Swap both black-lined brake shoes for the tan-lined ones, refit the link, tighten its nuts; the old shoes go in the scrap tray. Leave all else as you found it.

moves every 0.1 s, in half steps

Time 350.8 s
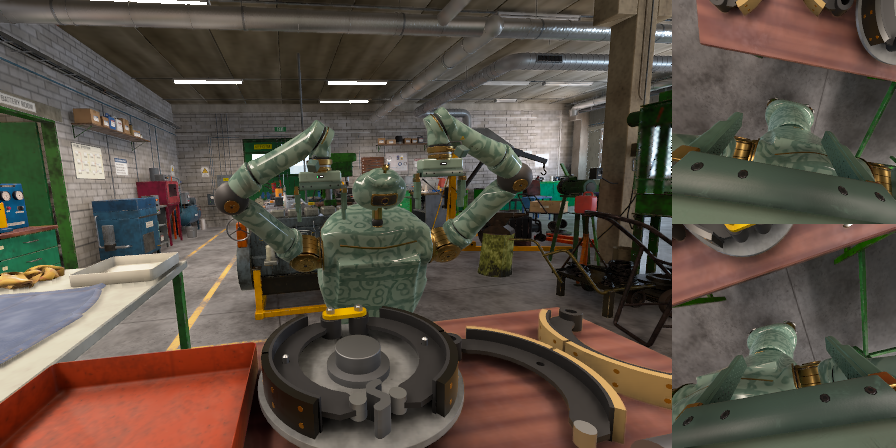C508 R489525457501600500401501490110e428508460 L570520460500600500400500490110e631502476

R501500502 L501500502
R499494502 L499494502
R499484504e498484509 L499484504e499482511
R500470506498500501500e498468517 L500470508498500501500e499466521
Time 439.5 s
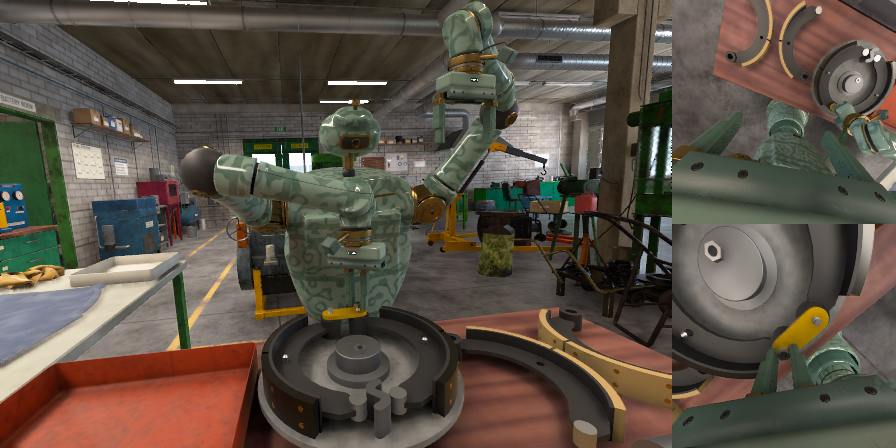C508 R509563400500600500405500530017e439492396 L567483411500600500405500469110e610458461

R498496501501388502500
R500496500501386502500
R500496500501390502500
R500498500500410500500
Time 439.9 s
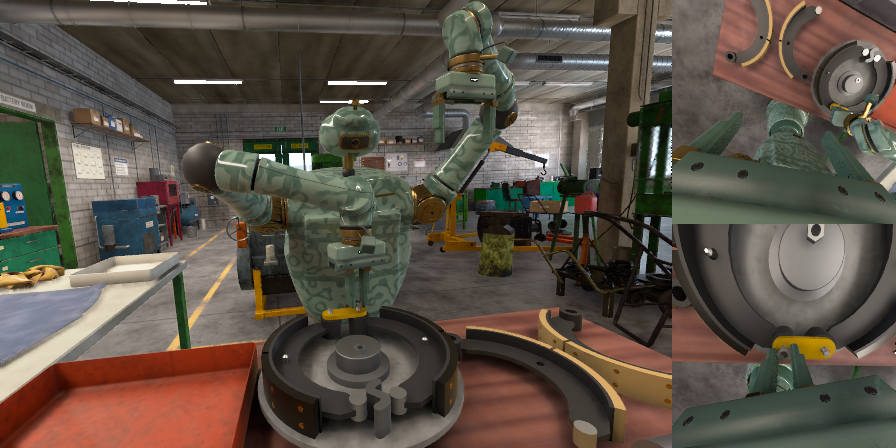C508 R509563400500600500412500452017e440490397 L567483411500600500405500469110e610458461

R498498501500436500500
R499498502500466500500
R500498500500488500500
hold
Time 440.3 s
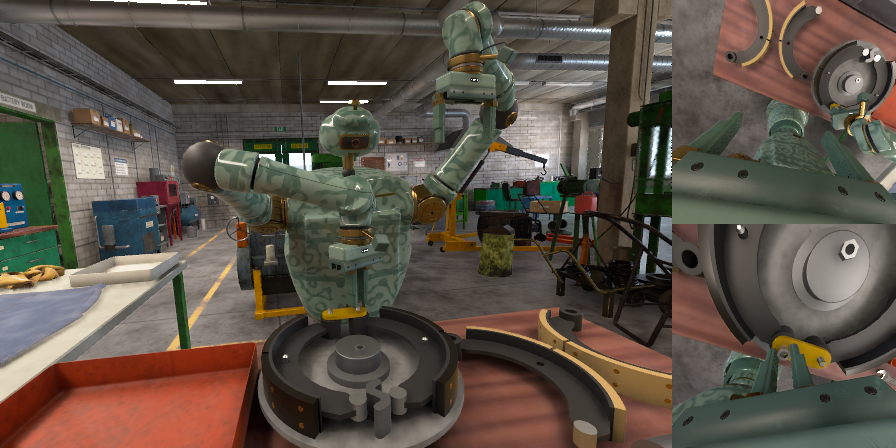C508 R509563400500600500425500434017e440489397 L567483411500600500405500469110e610458461

hold
R498488501
R499476498500504500500
R499470488500520500500
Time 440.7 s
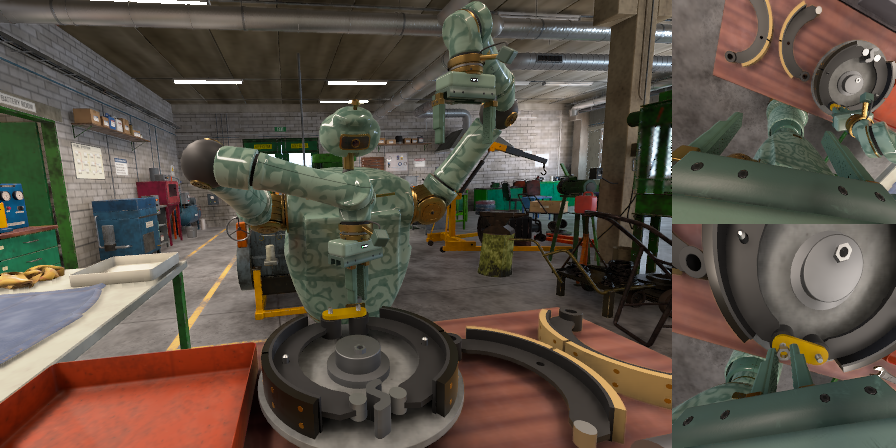C508 R509559399500600500423500436017e439488397 L567483411500600500405500469110e610458461

R497472474500540500500
R494484462500562500500
R493494452500576500500
R494500446498582501500
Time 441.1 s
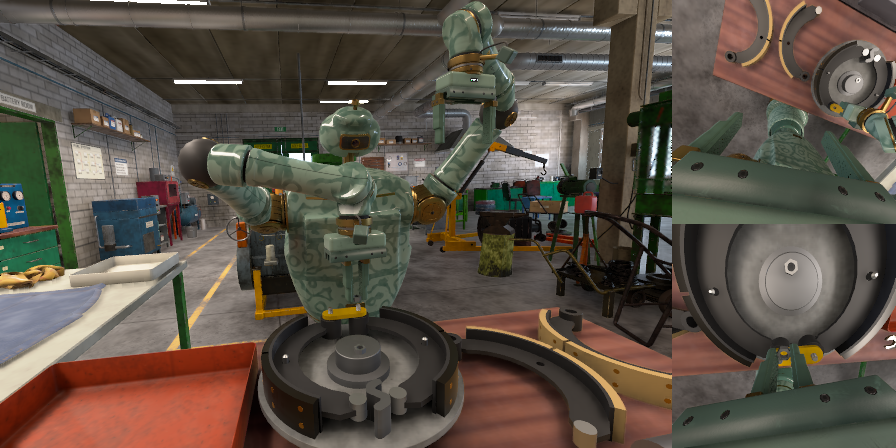C508 R508556390500600500402500478017e438488398 L567483411500600500405500469110e610458461

R494500446498584501500
R494500446498586501500
R494502446498584501500
R493514452498574501500
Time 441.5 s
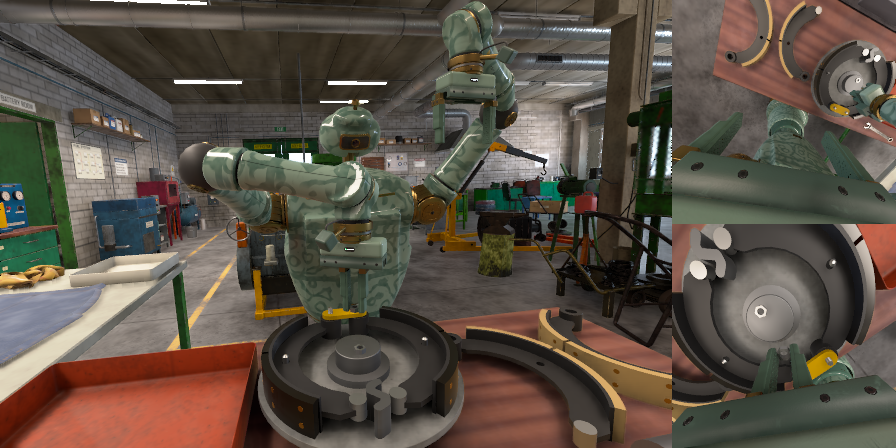C508 R506557379499600500408499539017e438490397 L567483411500600500405500469110e610458461

R494530462499560498500
R496542478499536498500
R498546494
R501536502
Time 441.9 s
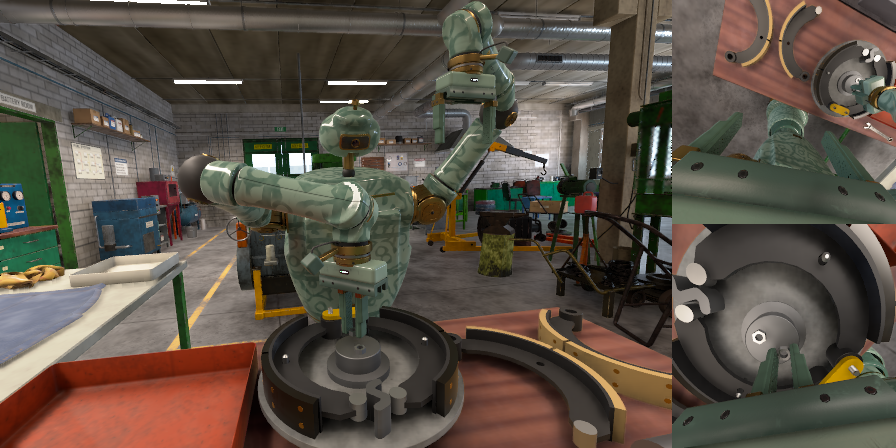C508 R506566375500600501419500559017e438496395 L567483411500600500405500469110e610458461

R501522502
R501510502
hold
hold
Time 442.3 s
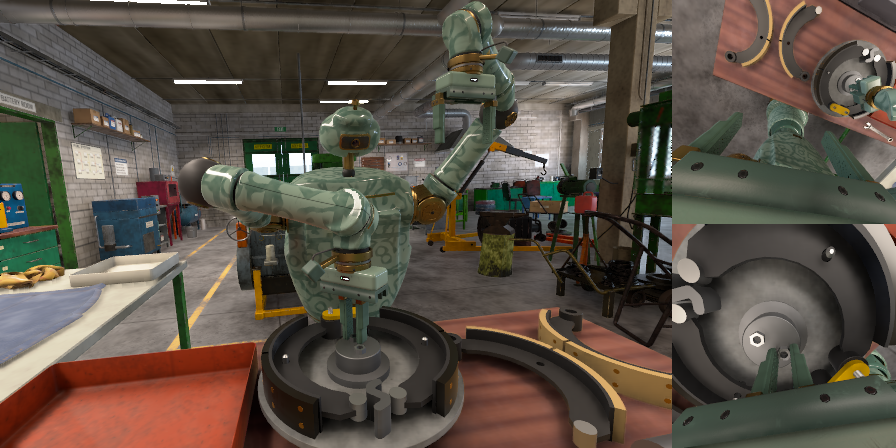C508 R506568375500600500419500559017e438497394 L567483411500600500405500469110e610458461

R500502500500500500510
R498502501500500500508
hold
hold
R499492502
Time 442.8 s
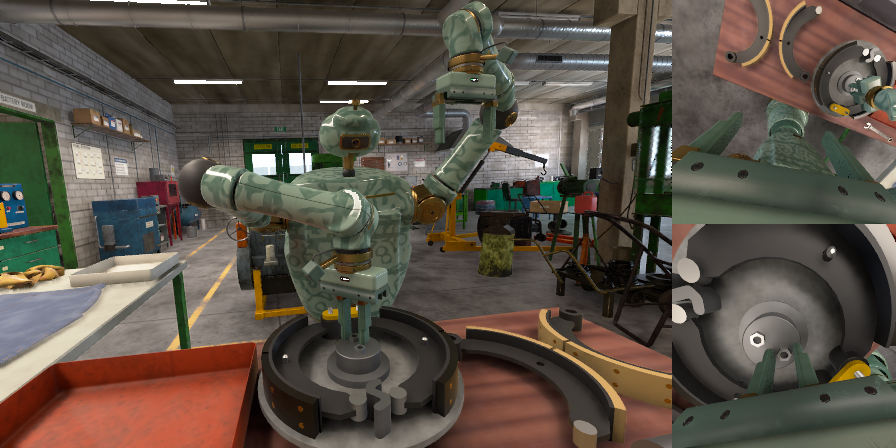C508 R506568375501600500419500559026e438497394 L567483411500600500405500469110e610458461

R498480501
R500460506500506500503
R499442519500516500500
R493444543500538500513
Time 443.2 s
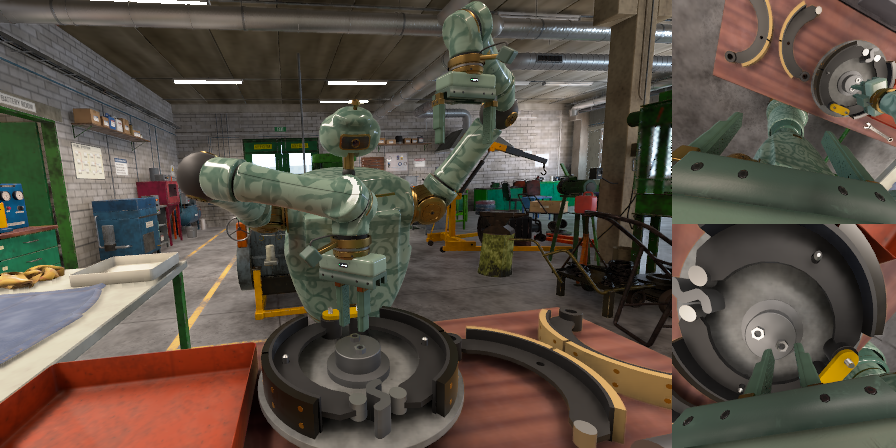C508 R506561376501600500422500563028e437493396 L567483411500600500405500469110e610458461

R487470574500568500500e475474515
R483494591500586500509
R484506595500588500500
R487522574501568502500
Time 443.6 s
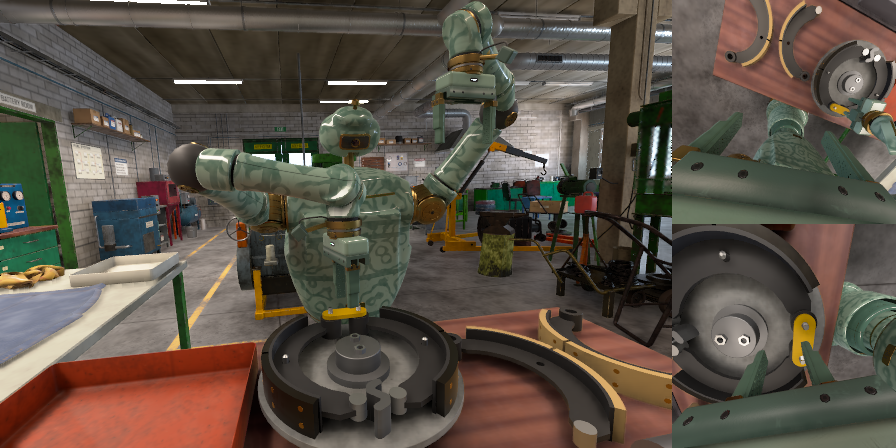C508 R503558394501600499468501595047e432490398 L567483411500600500405500469110e611458461

R494542541502538501500
R498548515502514499500
R500536506
R501518502
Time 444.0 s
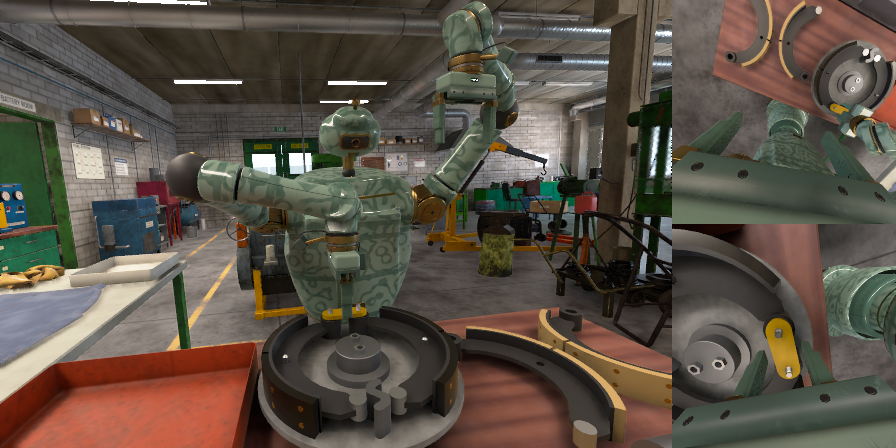C508 R502566399500600500485500599047e432495396 L567483411500600500405500469110e611458461

R501508502
hold
hold
hold
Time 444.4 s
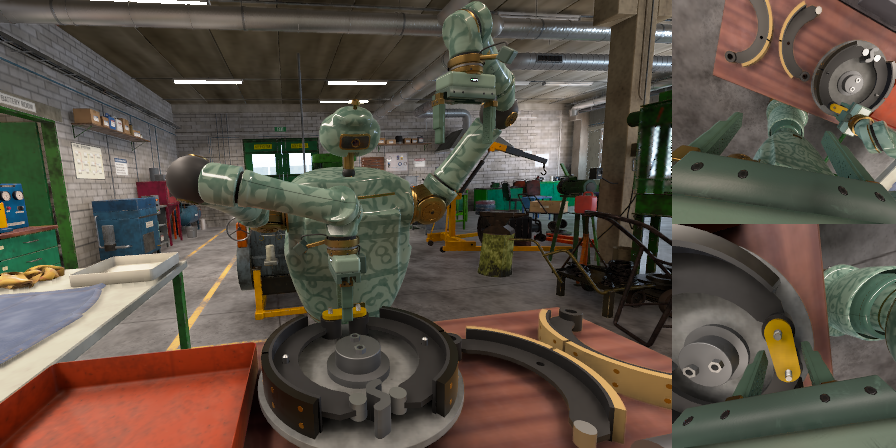C508 R502567399500600500484500599047e432496396 L567483411500600500405500469110e610458461

R498498501500500500494 L504502499500490500500
R498498499498500501460 L511510495500480500497
R498498499498500501460 L518520489500464500500
R500496500500500500490 L523530484500446500497
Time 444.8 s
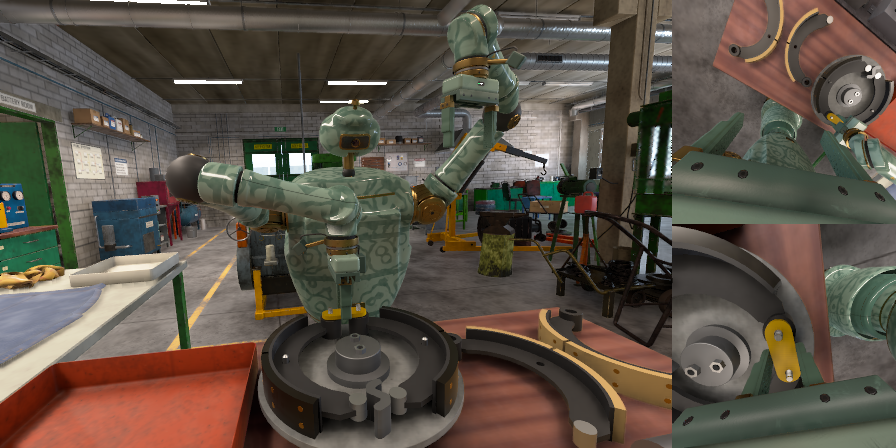C508 R502567399500600500484500599033e432495396 L569486410500600500413500450104e612460461

R500486500500500500490 L529540478500430500500
R502470501500500500490 L536546474500418500497
R514450505 L540550473500412500500
R534438512 L540552473499410498496
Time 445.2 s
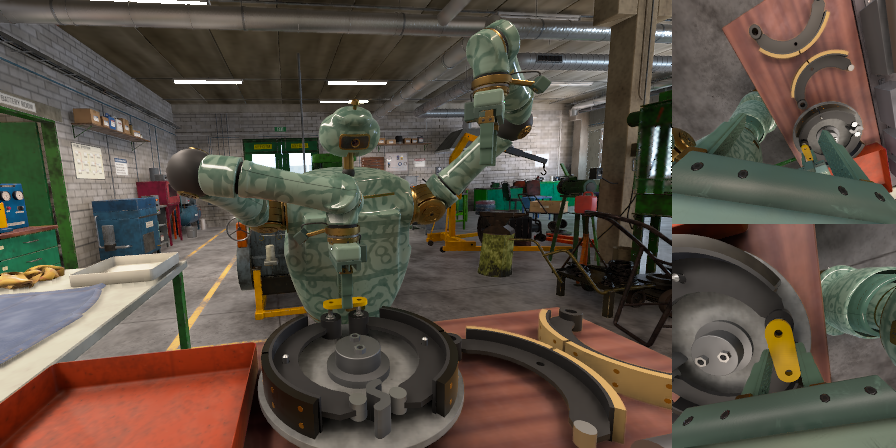C508 R504560399500600500484500599033e432492397 L577496403500600500457500410097e618466458

R575454524 L540552473499408498500
R608480531 L540550473500408500497
R625496535 L540550471500410500500
R628498536 L540550471500410500497
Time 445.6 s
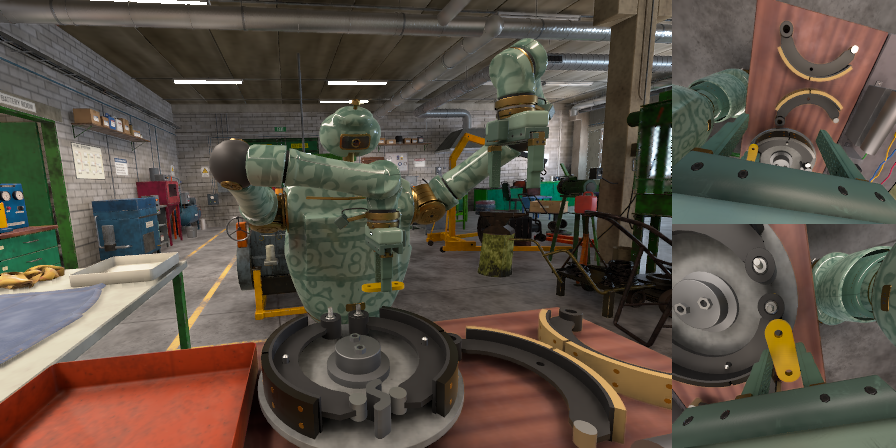C508 R526556405499600500484500599033e453489396 L586507397500600500523500403091e624473455

R626498539 L538550473500408500500
R620508538 L538550473499408498497
R593544529 L538550473499410498500
R559586517 L538550473499410498497
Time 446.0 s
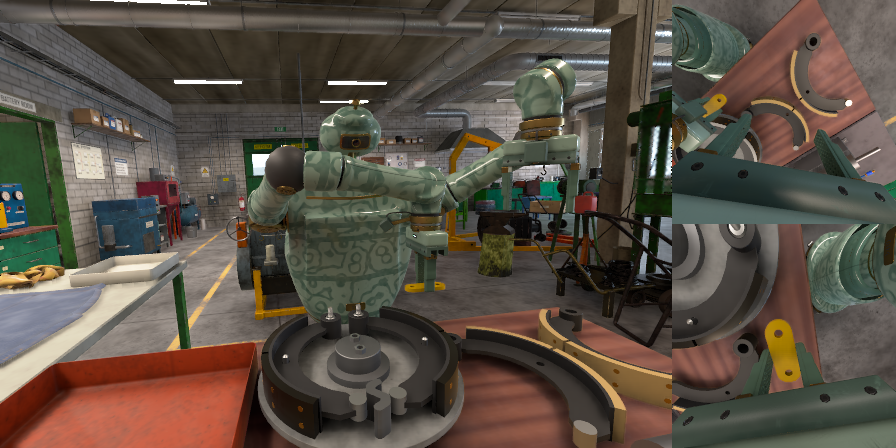C508 R549562412499600500484500599033e477493400 L594518391500600500579500438085e628481452

R525608508 L538550471499410498500
R507610504 L536550472499410498496
R501594502 L536548472498410499500
R498570501 L536546474498412499500
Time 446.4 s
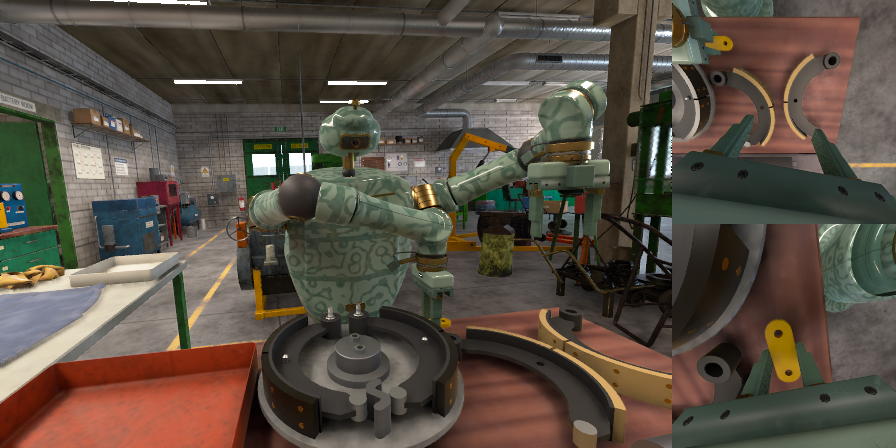C508 R551583412500600500484500599033e483506399 L602529384500600500600500501081e631488450

R499544502 L533542477500424500500
R499526502 L526534483500438500500
R498510501 L519524487499456498500
L511514493499472498497
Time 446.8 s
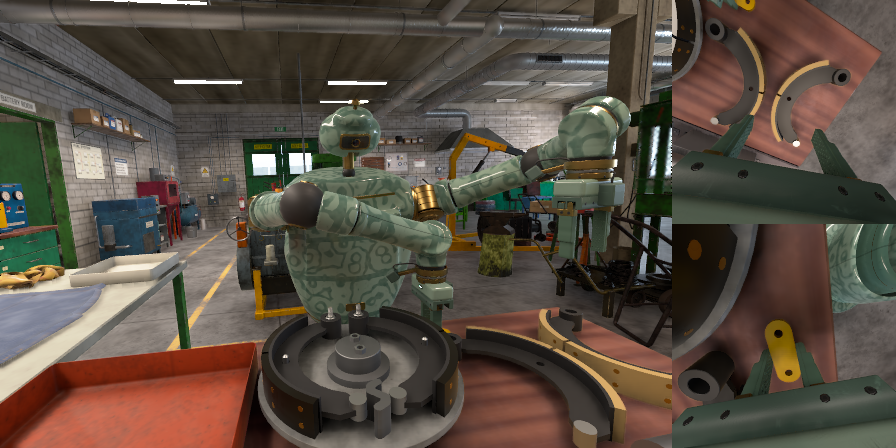C508 R551588412500600500484500599033e484510399 L607536380500600500591500541080e632493448

L503506497500486500500
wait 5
R500498500
hold
hold
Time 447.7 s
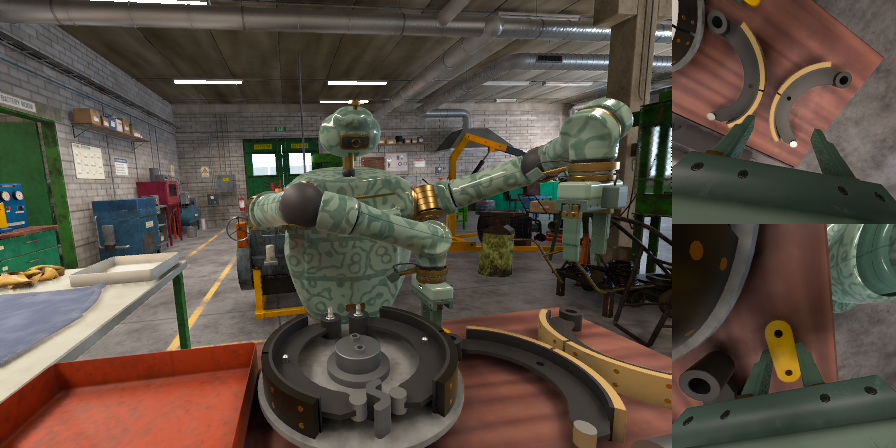C508 R551588412500600500484500599033e484510399 L607536380500600500590500544078e632494447

L501498502
R499500502500500500513
hold
hold
R500498500
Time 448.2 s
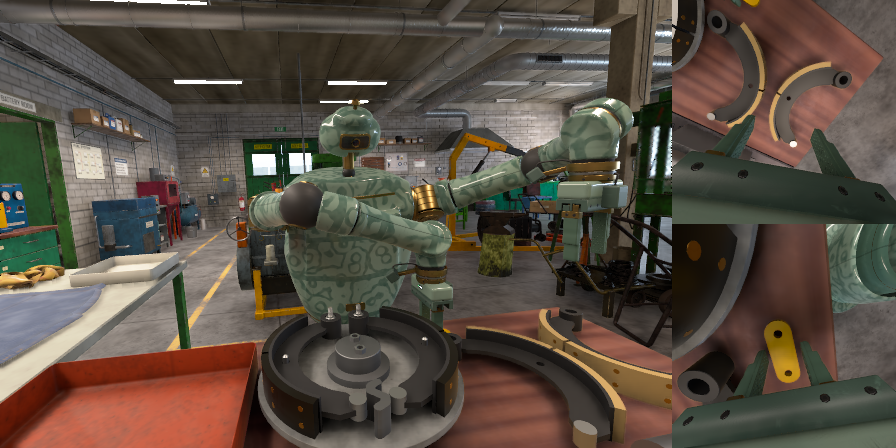C508 R551588412500600500484500599046e484510399 L608536380500600500590500544078e632494447

R500494500
R500486500
R499470502
R499446502
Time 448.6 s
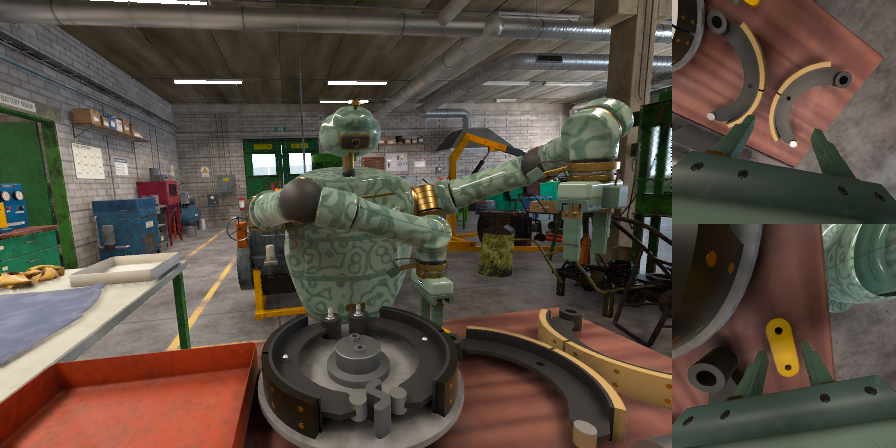C508 R551584412500600500484500599046e483508399 L608536380500600500590500544078e632494447

R500422500
R499402498
R497394495500508500504
R493400481500524500500
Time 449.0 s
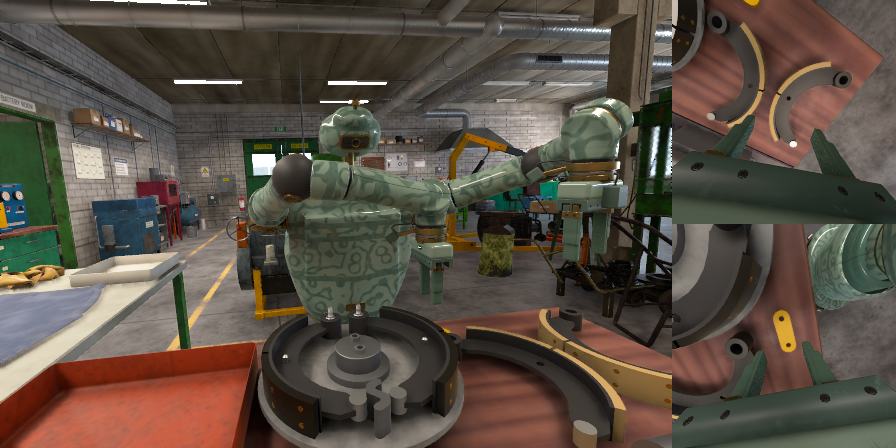C508 R550563411500600500489500599050e480497400 L608536380500600500590500544078e632494447

R486424464500546500507
R479460446501568502500
R474490434501582502507
R475500430500586500500
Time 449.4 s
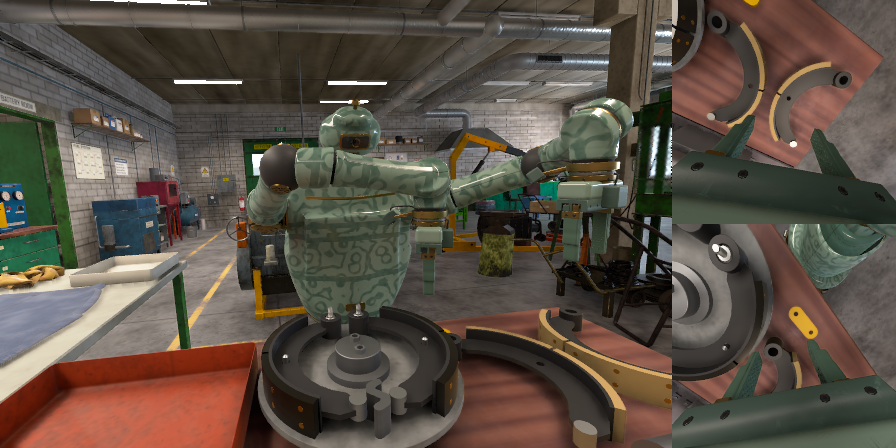C508 R546556399500600501539499592064e475492400 L608536380500600500590500544078e632494447

R473500431498586501506
R474500433498586501500
R474504434498586501507
R477516436500582500500
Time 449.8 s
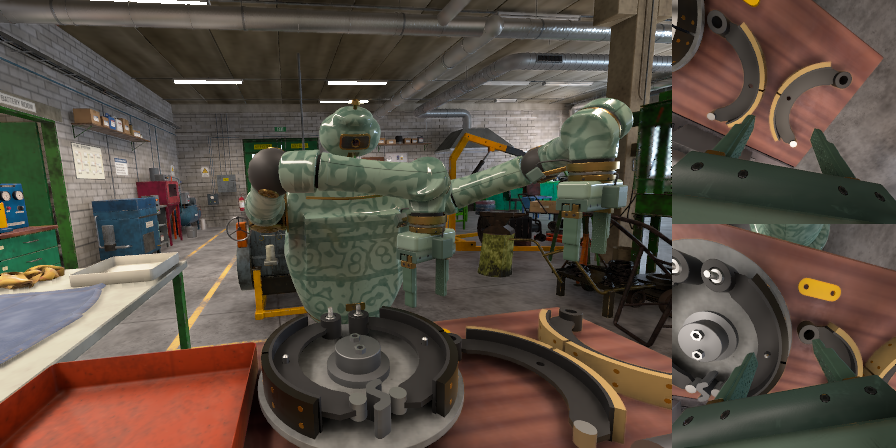C508 R540556385500600500586500550077e470494398 L608536380500600500590500544078e632494447

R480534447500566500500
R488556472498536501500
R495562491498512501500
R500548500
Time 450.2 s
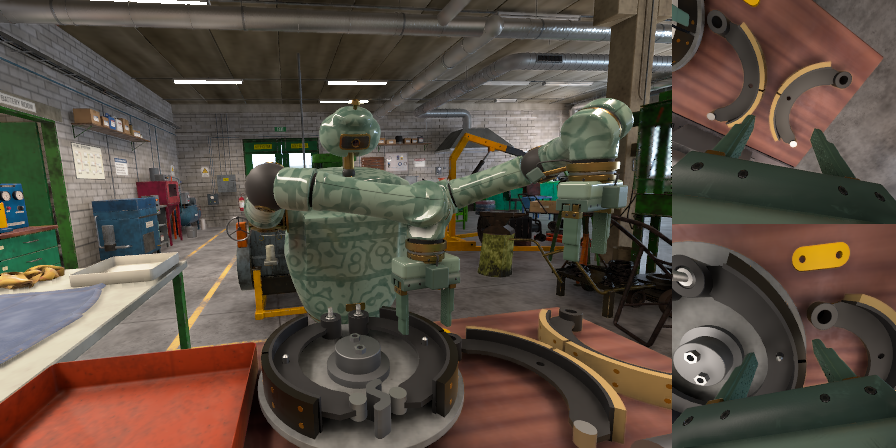C508 R538568379500600501596500528077e469501395 L608536380500600500590500544078e632494447

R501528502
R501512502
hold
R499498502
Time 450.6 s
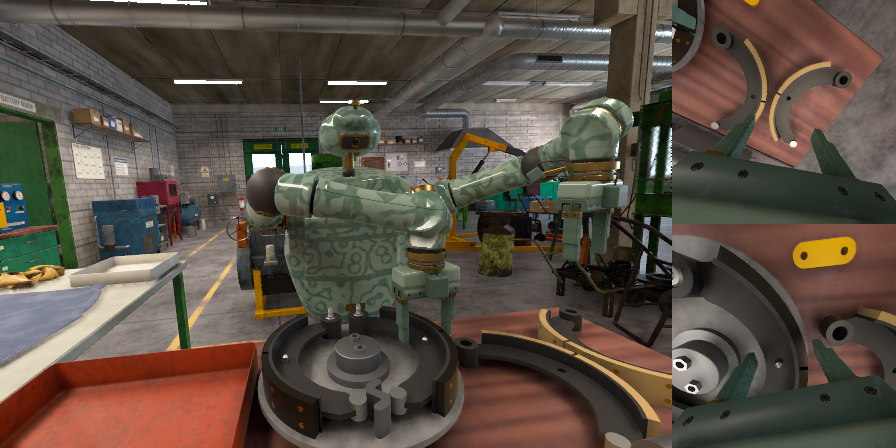C508 R538570379500600500596500529077e469503395 L608536380500600500590500544078e632494447

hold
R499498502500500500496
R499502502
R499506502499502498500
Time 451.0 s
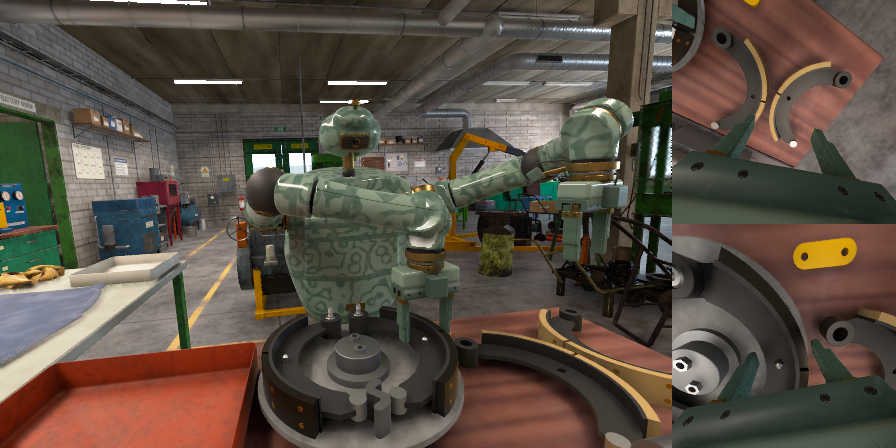C508 R538571379500600500596500528073e469503395 L608536380500600500590500544078e632494447

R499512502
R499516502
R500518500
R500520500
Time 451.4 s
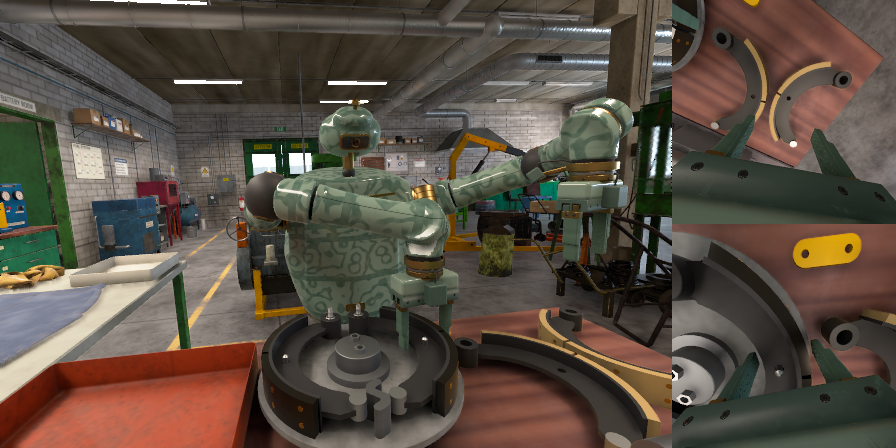C508 R538574379501600500596499528073e468505394 L608536380500600500590500544078e632494447

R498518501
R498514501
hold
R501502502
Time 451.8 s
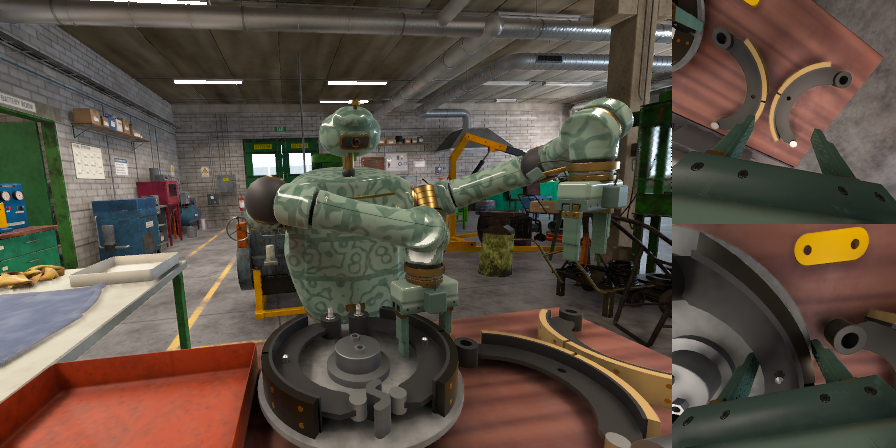C508 R538577379501600500596499528073e468507394 L608536380500600500590500544078e632494447

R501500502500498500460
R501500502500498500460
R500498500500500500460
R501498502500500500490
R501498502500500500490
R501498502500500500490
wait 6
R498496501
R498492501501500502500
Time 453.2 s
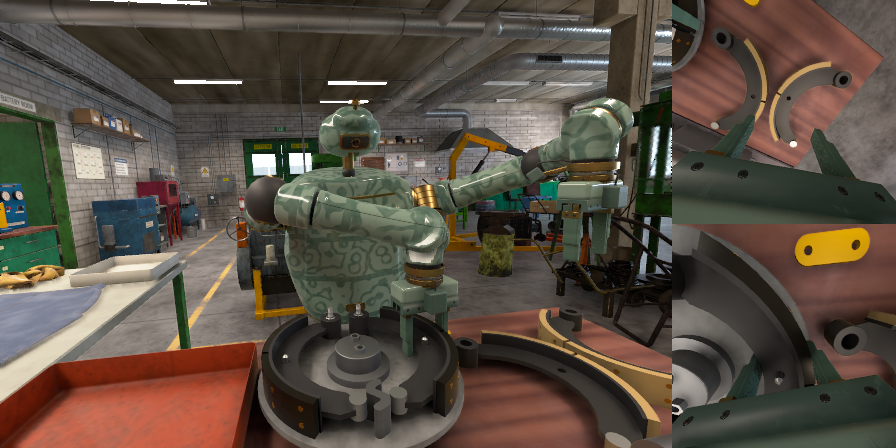C508 R538577379500600500596500529057e469507394 L608536380500600500590500544078e632494447

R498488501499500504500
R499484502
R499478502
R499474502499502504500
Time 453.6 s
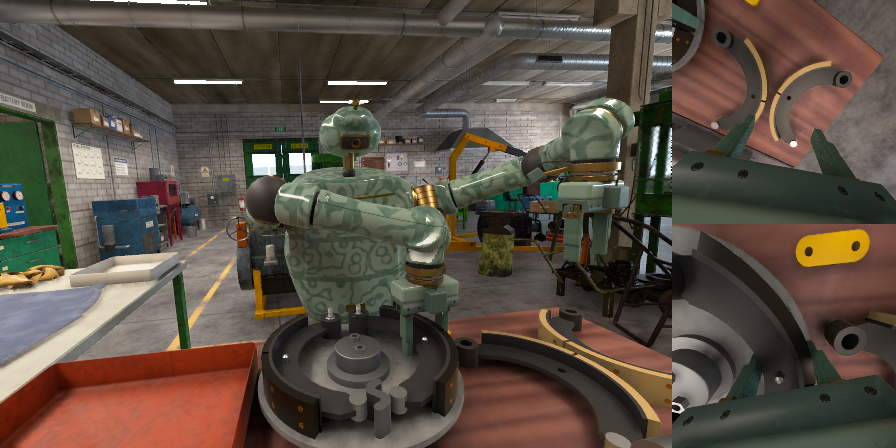C508 R538577379499600501596500528057e469506394 L608537379500600501590500544078e632494447

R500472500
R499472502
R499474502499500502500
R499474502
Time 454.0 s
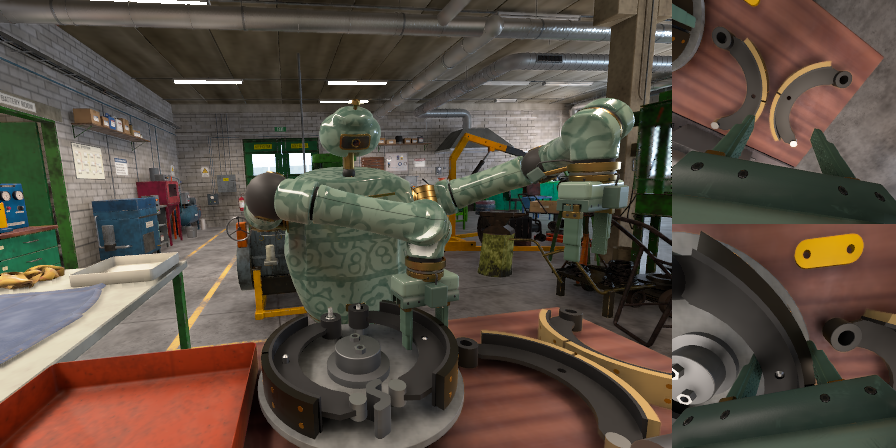C508 R538574379499600502596500528057e469505394 L608536379500600500590500544078e632494447

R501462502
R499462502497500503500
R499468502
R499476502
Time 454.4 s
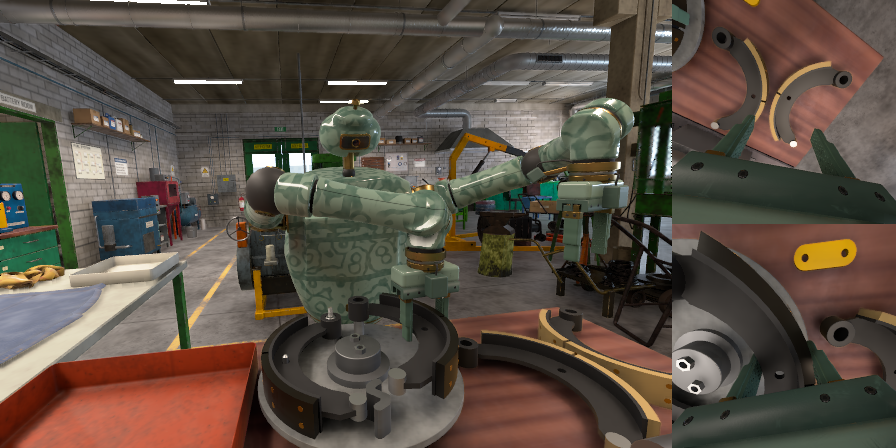C508 R538570379499600501596501528057e469503395 L608536379500600500590500544078e632494447

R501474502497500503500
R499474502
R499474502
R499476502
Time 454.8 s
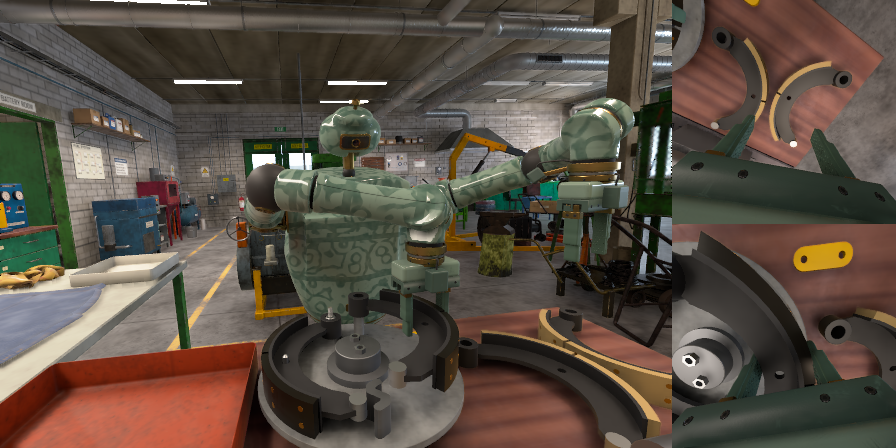C508 R538568379499600501596501528057e469501395 L608536379500600500590500544078e632494447

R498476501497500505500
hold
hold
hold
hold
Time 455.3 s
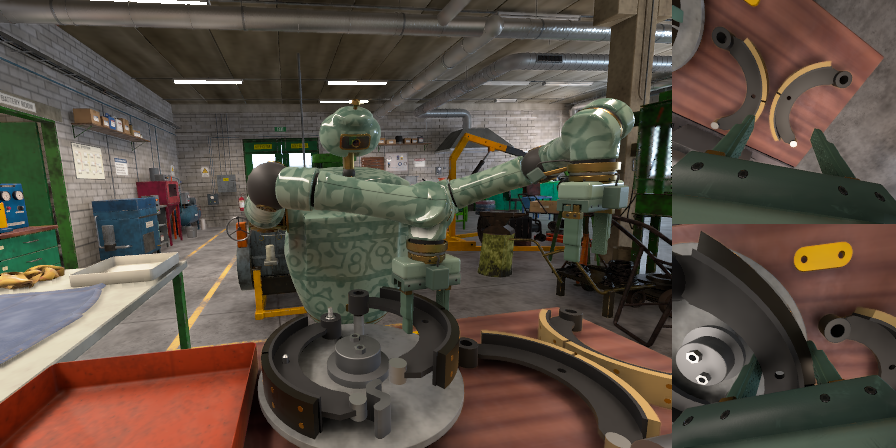C508 R538567379498600501596502528057e469500395 L608537379500600501590500544078e632494447

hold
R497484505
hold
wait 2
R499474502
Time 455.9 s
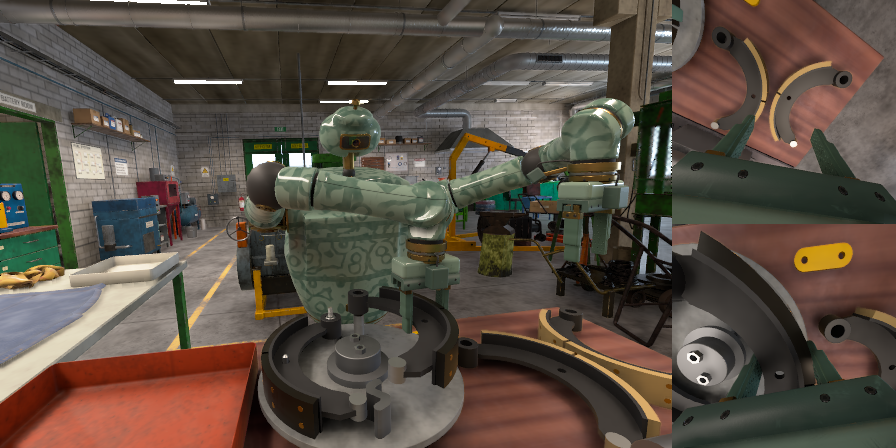C508 R538566379498600501596502528057e469500395 L608537379500600501590500544078e632494447

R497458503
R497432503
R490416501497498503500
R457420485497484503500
